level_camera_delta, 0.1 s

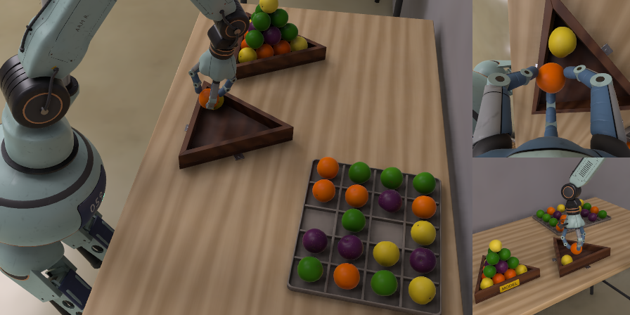R -67 1014 1265, -21 97 11, 86 23 -46, 46, tips 0 -32 146, 27 16 146, -27 15 146. Base. Camera 1113, 0 70 71, 100 0 0

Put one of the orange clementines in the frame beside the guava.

R499506501501500500485t500508497i491495497m509494497 B500500500
